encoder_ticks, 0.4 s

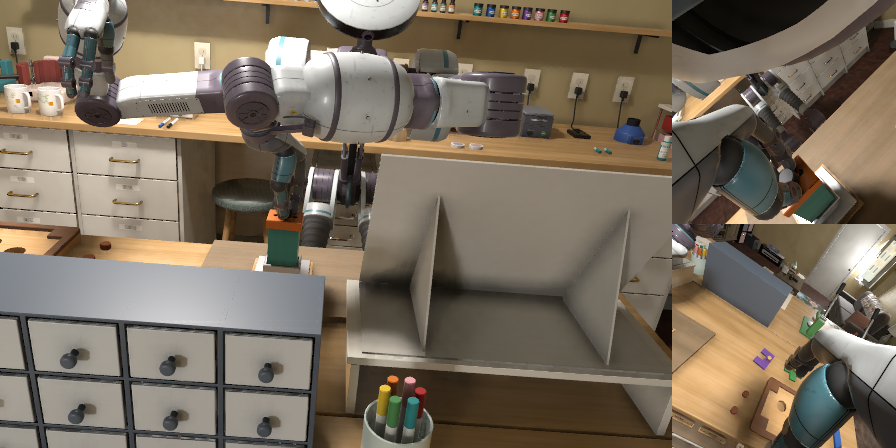R joints 31 77 56 123 89 -106 23, 478 -532 327, 0 0 -100, 100 0 0, 119, tips 21 -13 152, 30 130 154, 6 130 155. L joints 136 6 -91 78 132 -110 -117, 638 -132 160, 0 -1 -100, 97 -25 0, 12, tips 28 -42 153, 35 -78 155, 8 -69 152. Torso joints 280. Base. Camera 1611 -31 554, -92 0 -40, -3 100 8
2396,2927,2689,3445,3061,842,2308,119,21,-13,152,30,130,154,6,130,155,3591,2120,1009,2935,3551,797,717,12,28,-42,153,35,-78,155,8,-69,152,280,0,0,2048

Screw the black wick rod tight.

2398,2927,2687,3445,3061,842,2308,119,21,-13,152,30,130,154,6,130,155,3627,2101,960,2934,3554,779,616,0,16,-63,145,32,-61,150,9,-70,152,280,0,0,2048
